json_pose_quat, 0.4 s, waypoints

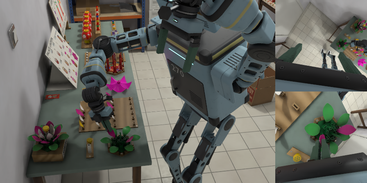R 465 -110 84, -22 31 -93, -54 75 38, 5. L 445 318 688, 21 0 -98, 0 -100 0, 110. Base. Camera 898 867 1084, -42 -69 -59, -85 52 0
{"right": {"position": [0.465, -0.110, 0.084], "rotation": [0.056, 0.299, -0.934, -0.185], "gripper": 0.005}, "left": {"position": [0.445, 0.318, 0.688], "rotation": [0.000, 0.994, -0.001, 0.105], "gripper": 0.110}, "base": [0.000, 0.000, 0.000]}

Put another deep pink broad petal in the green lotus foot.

{"right": {"position": [0.465, -0.110, 0.080], "rotation": [0.056, 0.299, -0.935, -0.184], "gripper": 0.000}, "left": {"position": [0.446, 0.318, 0.688]}, "base": [-0.001, 0.000, 0.000]}
